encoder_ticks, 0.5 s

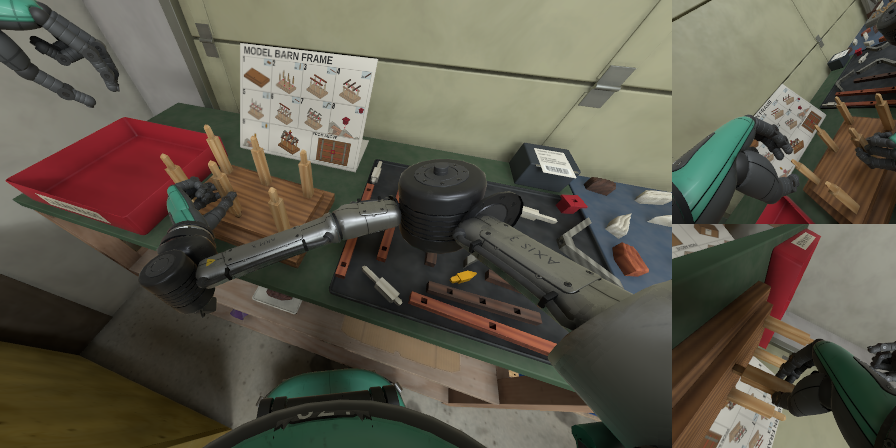R joints 82 -7 -101 96 -5 -91 17, 476 184 125, 88 -40 -25, 42 91 2, 15, tips 14 35 126, 21 65 127, 4 65 127, -10 40 66, -21 39 59. L joints 74 67 -36 84 117 -80 -42, 534 319 300, 18 -30 -94, -48 81 -34, 27, tips 15 -26 125, 24 -68 125, 6 -68 126, -10 -40 66, -21 -39 60. Torso joints 238. Base. Camera 138 -7 442, 62 -6 -78, -8 -100 1
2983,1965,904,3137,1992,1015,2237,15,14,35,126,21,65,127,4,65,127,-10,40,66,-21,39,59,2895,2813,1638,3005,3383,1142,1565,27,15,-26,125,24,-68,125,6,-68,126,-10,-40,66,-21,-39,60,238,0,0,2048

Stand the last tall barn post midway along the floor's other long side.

2928,1971,924,3125,1937,1026,2211,0,14,56,119,21,55,125,4,55,124,-10,40,66,-22,39,59,2895,2812,1637,3003,3383,1142,1564,27,16,-26,125,24,-68,126,6,-68,125,-10,-40,66,-21,-39,60,238,0,0,2048
